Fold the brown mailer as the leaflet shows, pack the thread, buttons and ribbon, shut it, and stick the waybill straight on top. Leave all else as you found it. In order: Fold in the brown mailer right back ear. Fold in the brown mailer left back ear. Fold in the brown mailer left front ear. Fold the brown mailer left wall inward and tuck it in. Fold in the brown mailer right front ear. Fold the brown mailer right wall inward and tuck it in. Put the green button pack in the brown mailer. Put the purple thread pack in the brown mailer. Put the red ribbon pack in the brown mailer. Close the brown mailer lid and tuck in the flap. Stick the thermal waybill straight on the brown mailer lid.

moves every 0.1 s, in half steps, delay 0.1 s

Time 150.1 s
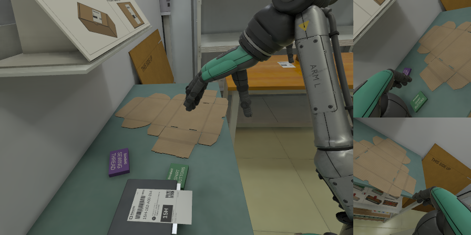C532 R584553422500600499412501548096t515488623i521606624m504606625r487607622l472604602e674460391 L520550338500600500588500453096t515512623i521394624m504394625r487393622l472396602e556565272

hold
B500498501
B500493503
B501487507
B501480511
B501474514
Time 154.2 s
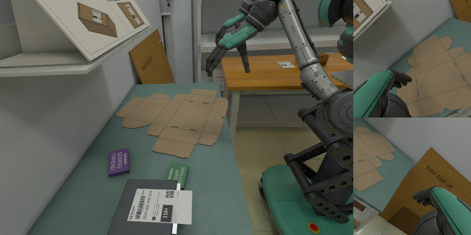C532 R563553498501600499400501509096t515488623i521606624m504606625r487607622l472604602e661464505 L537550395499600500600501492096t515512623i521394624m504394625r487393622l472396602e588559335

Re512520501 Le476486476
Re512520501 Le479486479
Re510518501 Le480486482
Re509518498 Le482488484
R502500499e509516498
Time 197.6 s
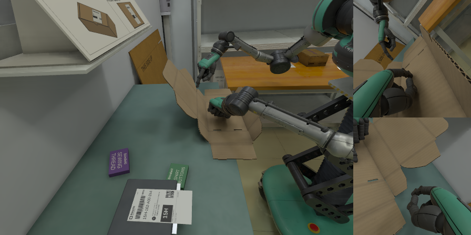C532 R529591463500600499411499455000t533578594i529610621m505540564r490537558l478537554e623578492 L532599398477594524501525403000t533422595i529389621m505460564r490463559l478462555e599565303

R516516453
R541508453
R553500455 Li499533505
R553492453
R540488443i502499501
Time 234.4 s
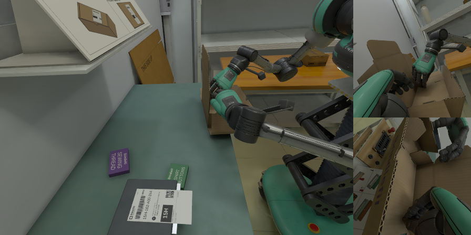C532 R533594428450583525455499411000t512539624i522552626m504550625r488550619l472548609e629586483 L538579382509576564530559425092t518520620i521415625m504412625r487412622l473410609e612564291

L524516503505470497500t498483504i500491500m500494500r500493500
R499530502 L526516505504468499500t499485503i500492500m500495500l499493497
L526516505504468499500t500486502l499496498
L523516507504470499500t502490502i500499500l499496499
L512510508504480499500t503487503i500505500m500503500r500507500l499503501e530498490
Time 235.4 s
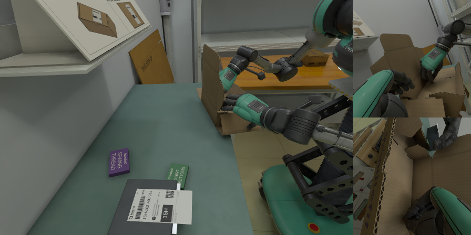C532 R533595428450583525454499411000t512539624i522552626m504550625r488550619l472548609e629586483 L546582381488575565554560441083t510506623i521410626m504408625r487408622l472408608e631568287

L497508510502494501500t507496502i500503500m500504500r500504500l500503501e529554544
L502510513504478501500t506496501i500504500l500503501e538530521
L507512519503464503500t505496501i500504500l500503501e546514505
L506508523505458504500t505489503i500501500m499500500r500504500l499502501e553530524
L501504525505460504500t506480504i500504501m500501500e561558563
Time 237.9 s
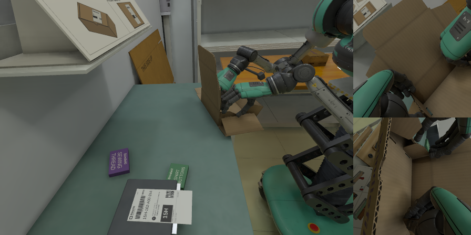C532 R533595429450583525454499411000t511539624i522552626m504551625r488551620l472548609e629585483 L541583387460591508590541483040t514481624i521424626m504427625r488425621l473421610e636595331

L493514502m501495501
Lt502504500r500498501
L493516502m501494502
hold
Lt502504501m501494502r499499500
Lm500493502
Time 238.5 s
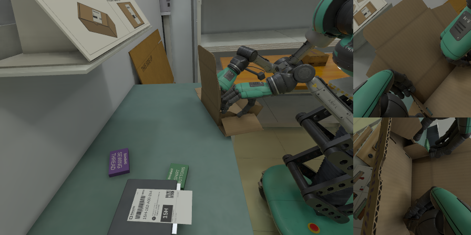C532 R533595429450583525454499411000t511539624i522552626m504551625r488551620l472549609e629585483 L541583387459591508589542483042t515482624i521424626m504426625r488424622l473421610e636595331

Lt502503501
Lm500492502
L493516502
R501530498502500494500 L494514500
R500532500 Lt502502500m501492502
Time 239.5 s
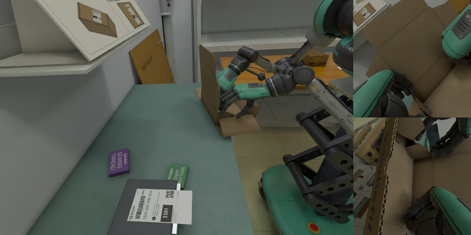C532 R533595429449582526453499412000t510539624i522551626m504551625r488551620l472549609e630586483 L538583386459591510588542477044t516483624i521424626m505423626r487424622l473422610e634594328

L464510489499516496500
L462510489501516496500m499495501
L462510489501516498500t500501501
L461510491499514498500m499496501
L463510491499514498500m499497500r500501500
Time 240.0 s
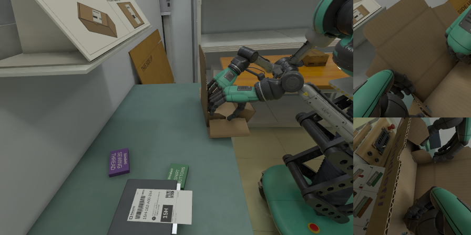C532 R533595429449582527453500412000t510539624i522551626m504551625r488551620l472549609e630586483 L531583384461591516584542466044t516482625i521424626m505422626r487423622l473422610e628591322

L469510493501512498500
L477510493501508498500t499501500m498498500
hold
L489510495t499501499m498499500
hold
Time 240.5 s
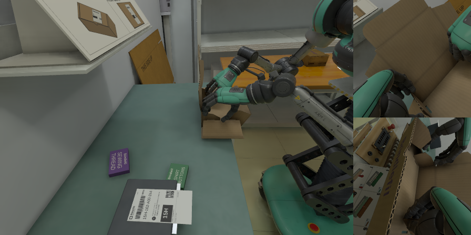C532 R533595429449582527453500412000t510539624i522551626m504551625r488551620l472549609e630586483 L527583383463591519581542459044t515482625i521424626m504422626r487424622l473422610e624589319

Lm499500500
hold
hold
R498534499 Lm499500500
R500536500 Lt499500500r500499500
hold
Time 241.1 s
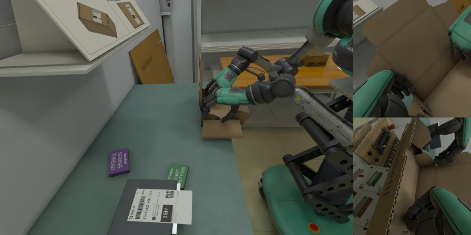C532 R533595429449582527453500412000t510539624i522552626m504551625r488551620l472549609e630586483 L526583383463591519581542459043t515482624i521424626m503424625r487424622l473422610e624589319

hold
Lt500500501
Lm500499501
Lr501499499
Lt501500500
hold
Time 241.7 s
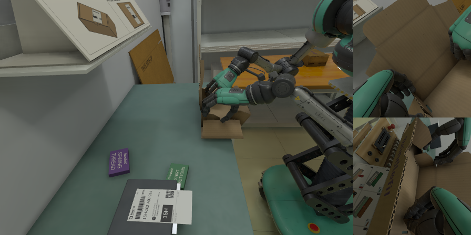C532 R533595429449582527453500412000t510539623i522551626m504551625r488551620l472549609e630586483 L526583383463591519581541459043t515482625i521424626m504424626r488424621l473422610e624589319

L494506500
L496506501m501500500
L498502499r499499501
L503490497
L505478491r499498501
L507466483t501501500
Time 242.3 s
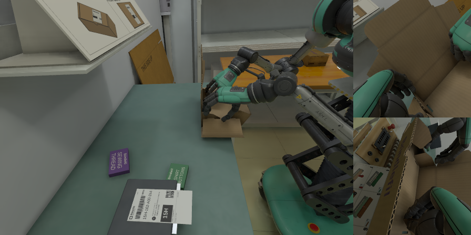C532 R533595429449582527453499412000t510539623i522551626m504551625r488551620l472549609e630586483 L527580382463591518581541459042t515481625i521424626m504424626r487423622l473422610e623588318

L511458476r500501500
L511456468r500501500
L511458462
L516462459
L519468457
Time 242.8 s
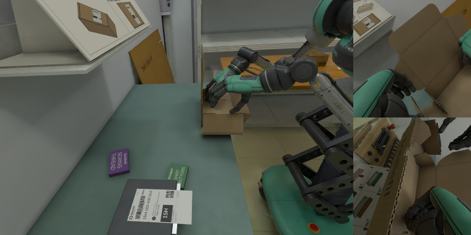C532 R533595429449582527453499412000t510539623i522551626m504551625r488551620l472549609e630586483 L532569373463591518581541459043t516482625i521424626m504424626r487424622l473422610e623586312

L514478465t499500500
L509488476
hold
hold
L496502501
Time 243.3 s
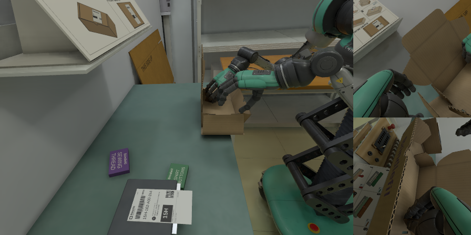C532 R533595429449582527453499412000t510539623i522551626m504551625r488551620l472549609e630586483 L535565367463591518581541459043t515482625i521424626m505424626r487424622l473422610e625584308

hold
L496504499498498499500t500503500i500497500m499497499r500497500l499497500
L499510498499492498500t500509500i500491500m499491499r500491500l500492500
L506518495501486498500t500511500i500489500m500489500r500489500l500491500
L511526491501480498500
L514530489501476496500l500497499
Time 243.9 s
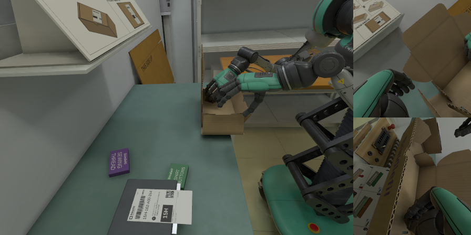C532 R533595429449582527453499412000t510539623i522551626m504551625r488551620l472549609e630586483 L537568365462592515586540467064t515492625i521414626m504414626r487413622l473412610e629586309

L514532487501474496500l500498499
L514532487499472496500
L516534488499472496500
L515534490501474496500
L514538489499476496500
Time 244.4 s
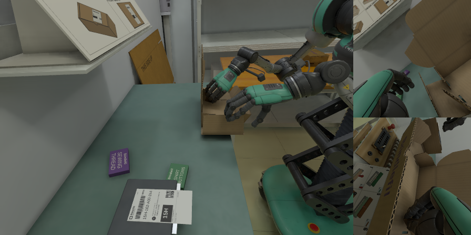C532 R533595429449582527453499412000t510539623i522551626m504551625r488551620l472549609e630586483 L542576362463593506592538491066t515494625i521413626m504413626r487412622l473413610e639590314

L512546493499482496500t500504500i500496500m500496500r500496500l499493498
L513562499500490494500
L510570507500498494500
L508564517499500496500
L505548524501496496500i500499500m500499500r500499500
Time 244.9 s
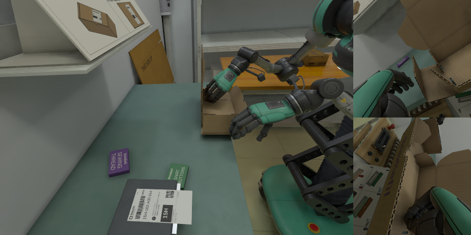C532 R533595429449582527453500412000t510539623i522551626m504551625r488551620l472549609e630586483 L546592362466594503594534499073t515497625i521409626m504409626r487409622l473407608e649591316

L502520530507488498500
L499494533512484501500t500502500i500498500m500498500r500498500l500499499
L501478534518486503500
L503474534526494505500t500502500i501497500m500498500r500498500l500497499
L500476535531504507500i502498500
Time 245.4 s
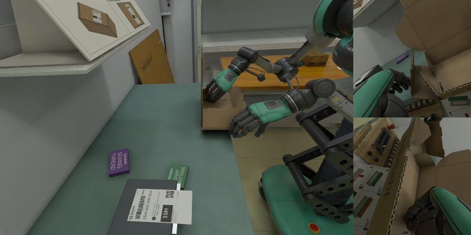C532 R533595429449582527453500412000t510539623i522551626m504551625r488551620l472549609e630586483 L548590370463592512592535514078t515500624i519406625m504407626r487406622l473408608e652594326

L501482534533512509500t500502500i503498500m500498500r500498500l499495498
L499490531532518511500i503499500
L498494529532520511500
L497498530530522511500
L497500530526522510500t500499500i501502500r500501500l500501500
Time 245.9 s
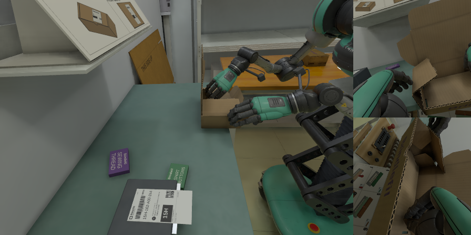C532 R533595429449582527453500412000t510539623i522551626m504551625r488551620l472549609e630586483 L548586380458580544590541511083t515502624i521402625m504405626r487405622l472404607e659591322

L497502524521520506500t501494501i500506501m500501500
L495504517514514502500t501487501i500511502m500503500
L496504515508510500500t500501500i500505501m502500500l499497499
R499534502 L497506512t500505499i500504501
Li500504500
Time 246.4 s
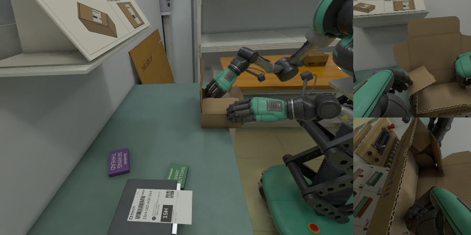C532 R533595429449582527453500412000t510539624i522552626m504551625r488551620l472549609e630586483 L548585383459572557589544508078t515498625i521403625m501406625r487406622l473406607e659589316

Li500505501
Lt500497500i500507501m504504501r500503500l500504502
L495504511499502498500t500495500i500508501m503506501r500504500
Lt500495500i500507500r500504500
L495502511499500496500t500495500i500507500m503505500r500504500l500504501
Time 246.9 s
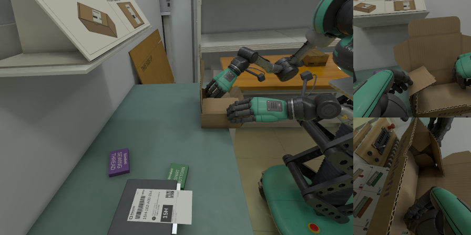C532 R533595429449582527453500412000t510539623i522552626m504551625r488551620l472549609e630586483 L548585383459572556589544509075t515496624i521405625m501408625r487409622l472408608e659590318

L493502510499500496500t500495500i500507500m503505500r500504500l500504501
L491502510499500496500i500508501m503505500r500504500
L491502510499498496500t500499500i500504501m503501501
L493502510499498496500t500493500i500507501m503502501r500503500l500502500
L491500510499498496500t501484499i500510500m503504500
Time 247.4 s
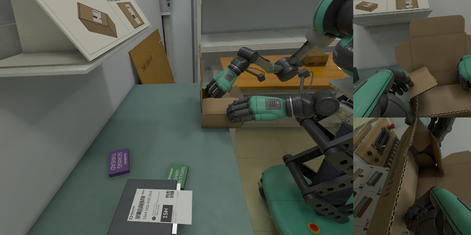C532 R533595429449582527453500412000t510539623i522552626m504551625r488551620l472549609e630586483 L547584383458573554590542513067t514492624i521409625m502412625r487414622l472413609e658591322

L491500510499498496500t502477498i499514500m502505500
L491500510499496496500
L491502510497496495500t501483496i499517499m502509499r500505500l500504500
L491502510497494497500t501488497m503509499r500508500l500508500e489506516
L490506512498492499500t500496499i500513499m502507499r500508500l500508500e494504513
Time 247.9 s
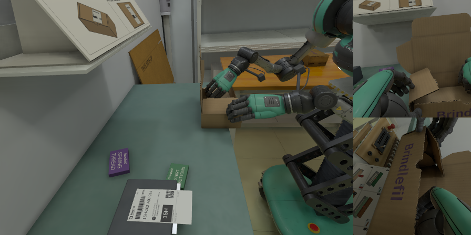C532 R533595429449582527453500412000t510539623i522551626m504551625r488551620l472549609e630586483 L545583383456574551589541519039t516472622i521417625m502418625r487420622l473419609e657593327

L490508512498492499500t500503501i500508500m502504500r500506500l500505500e495504511
L490510512499494498500t500503501e491502508
R499536502 L490512512499496498500e491502504
Lt501499500i499506500m502503500r500502500l500502500
hold
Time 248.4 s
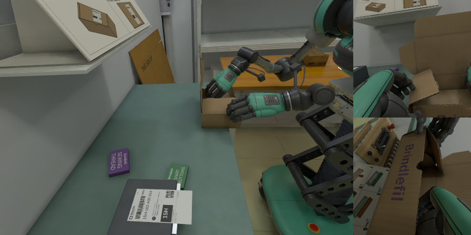C532 R533595429449582527453499412000t510539623i522551626m504551625r488551620l472549609e630586483 L545583383452574547588542525042t515477623i522420625m502421625r487426622l473424609e657594328

hold
hold
L493514510t501497500i499506500m502503500
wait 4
L493506508494500500500
L494508515485502502500t501500500i499505499r500498500l500499500
L492506521476502503500t500504501i499504500m502502500r500496500l500497500
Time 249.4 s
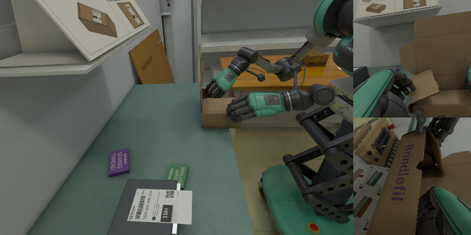C532 R533595429449582527453499412000t510539623i522551626m504551625r488551620l472549609e630586483 L545583383450574545587544524042t515477624i521420626m502421626r487427622l473425609e657594329

L493504523471502506500t500505501i500504500m502503500l500496500
L494504527468504501500m502502500
L494502527466506494500t501500500i501500500m502503500r500501500l500501500e447504495
L493504525468508489500t501490499i500504500r500504500l500504500e435504494
L493506525469508485500m503502499e438504507
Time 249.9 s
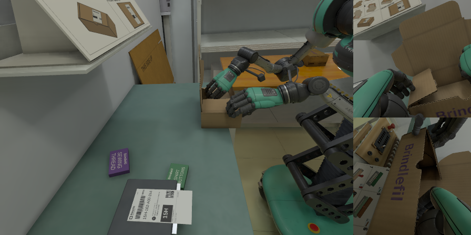C532 R533595429449582527453500412000t510539623i522551626m504551625r488551620l472549609e630586483 L544583386450583523586549510046t515483625i521420625m501423626r487424622l473422609e648595331

L493508525475508485500t500491499e445502509
L493510525483508487500m504503499l500501500e454500501
L494512519490508491500
hold
hold
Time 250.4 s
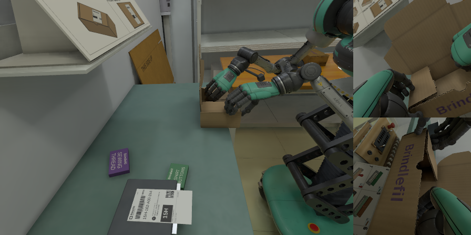C532 R533595430449581527453500412000t510539624i522551626m504550625r488551620l472549609e630586483 L544582386456590509590544502043t515479624i520419626m500422626r487428622l473426609e639595332

hold
hold
L494516519
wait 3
L495516517
L496516515499506496500
L496516513499504496500
L497516510499502496500
L498514508501502496500
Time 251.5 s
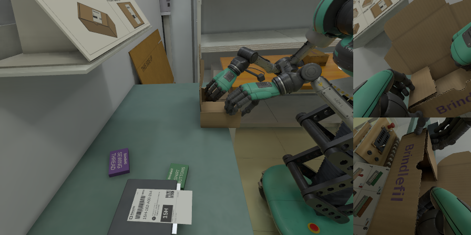C532 R533595430449581527453499412000t510539623i522551626m504551625r488551620l472549609e630586483 L544582386455589509589545503043t515478624i520419626m500422626r487428622l473426609e640595331

L496514507
L496516507499504496500i500508499
hold
hold
hold
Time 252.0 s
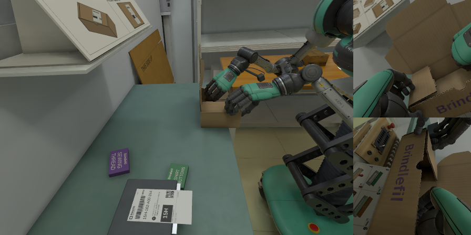C532 R533595430449582527453499412000t510539624i522551626m504551625r488551620l472549609e630586483 L544583386455589509589545503043t516477624i521418625m501421626r487428622l473426609e641595331

R501534498t505519493i499489496m500495498 L496516507
R501532498t500501500i500499500m500499500l500500501 L496518507
R500530500t500499500i500501500m500501500r500501500l500501500
R500526500t500500499i500503500m500502500r500503500l500502500
R499522502t501501499i501505500m500504500r500504500l500503499
R499520504501500496500t501501499i501506501m500504500r500504500l500504500
R499516504t503495500i501515501m500510500r500509501l500513501
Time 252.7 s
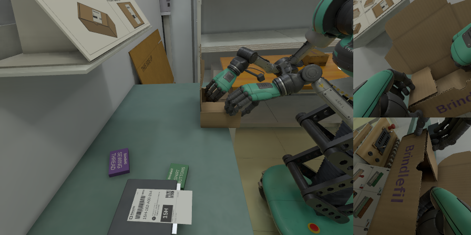C532 R532596429450582527453500412003t509534624i521551624m504553625r488554619l472551609e629586483 L544583386454588510589546503043t516477624i521418625m501421626r487428622l473426609e641595331

R499512504t505492500i501519501m500511500r499510502l500512500
R499508504t506493500i501520501l500511500
R498500501501502498500t503497500i501519502r499504501l501507500
R498486499t501500500i500514502
R498468499t500503500
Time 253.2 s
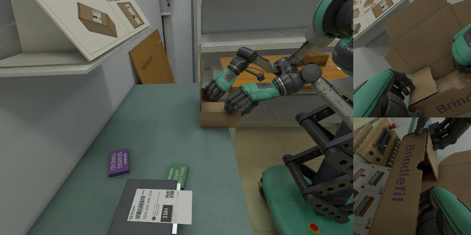C532 R533595430451583528452501412027t515526624i521571624m504564625r487564621l472566609e629585483 L544583387454588510589545503043t516477624i522418625m502421626r487428622l473426609e641595331

R498452499i500498501r500501500
R500444494499498498500t500495500i500497500m500507500r500508500l500507500
R506446473493492490500t500487500i500503500m500513500r500512500l500512500
R509452448489488482500t500485500i500508500m500514501r500512500l500514500
R507456425484484475500t500491500r500509500
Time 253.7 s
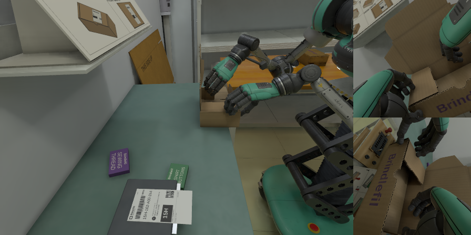C532 R534582426454586523456500410040t515519624i521575625m504574625r487574622l473577610e619582480 L544583387454588510589545503042t516477624i522418625m502421626r487428622l473426609e641595331

R500460408480482469500m500504500
R485470402480480467500
R472480402483478464500e420444452
R469498412486476463500e425430472
R471514429488478461500e439434474
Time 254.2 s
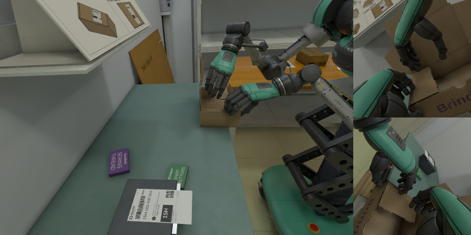C532 R532574399479598503473497404052t515513624i521580625m504580625r487580621l473583610e598569466 L544583387454588510589546503042t516477624i522418625m502421626r487428622l473426609e641595331

R480520455491484468500e458450480
R488520476494488477500e476466491
R495514490497494489500e488484497
Re498496501
hold
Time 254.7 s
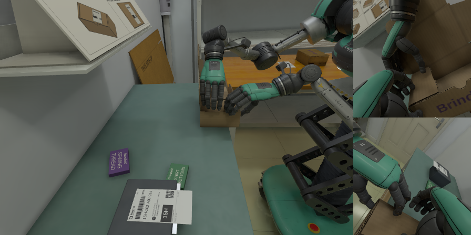C532 R530578390501600497484497401052t515513624i521580625m504580625r487580621l473583610e591561463 L544583387454588510589546503042t516477624i522418625m502421626r487428622l473426609e641595331

hold
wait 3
R497502503
hold
hold
hold
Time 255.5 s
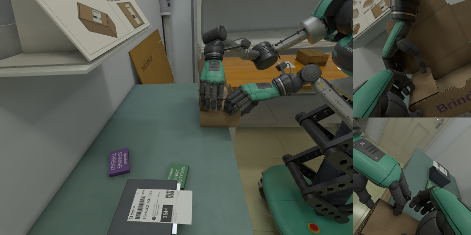C532 R530578390501600497484497401052t515513624i521580625m504580625r487580621l473583610e592561463 L544583387454588510589546503042t516477624i522418625m502421626r487428622l473426609e641595331

R498512501498502499500
R497524503498502501500
R494538505493502502500e512516516
R495546503491502502500t500504500i500497500m500497500r500497500l500499500e514514525
R496546501491502502500t501509500i500496500m500498500l500496500e514514517
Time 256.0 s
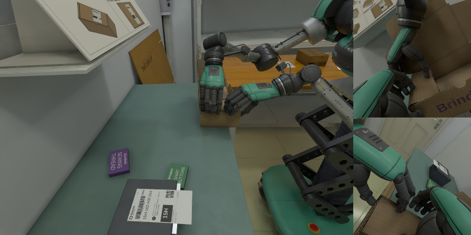C532 R529585390499600493482493402051t515514624i521580625m504580625r487580622l473583610e594564466 L544583387455589510589545502042t516476624i522418625m502421626r487428622l473426609e641595331

R497538497494502500500t502523496i499489498m500495499r500495500l499494500e512516503
R497532495498502499500t503535490i499482496m500491498r500495500l499494500 L499514502499500496500
R496526493501504498500t502529491i500486497l499496500
R496520493t501517494i500486497m500491499r500496500l499494500 L498514501
R498518493501504498500t500505499i500486497m500493499r500492500l499492500 Lt500497499m501506499r500501500l500501500
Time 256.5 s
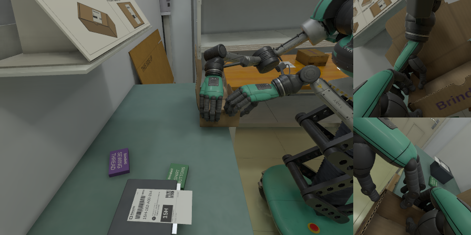C532 R529592389498600491480490402010t517543618i521566623m504569623r487573622l473575609e596567466 L544584387455589510589545503038t516475624i522423625m503421625r487428622l473426609e641595331

R498516493t499501502m500494500 L499512502
R498518493501502498500t500505499r500495500l500499500
R499518496503502497500t503518492i499488496m500496499r501496499l500499500 L498512501
R501512498505500497500t504522490
R501512498505498497500t504525489i499486496m500495499l500498500 L498512499t500499500m502505500
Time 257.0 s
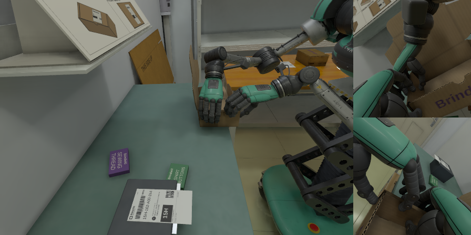C532 R529593388499600492479492403010t515538621i520561623m504565623r488567622l473570610e596567465 L544585387456589510590544503036t516474623i522424625m502422625r487429622l473426609e641595331

R499512496504496499500m500494499 L498512499
R499512496504496499500i500485495l500498499 L498512501t500500501i499501500m502504500
R501512496505498497500t505524489m500494498l500498499 L498512501t500501501l500501500
R501512496507498498500l500498500 Lt500501500r500501500
R501508496507496498500t504521491i499484495m500493498r500497499 L498510499t500501500m502504500l500501500
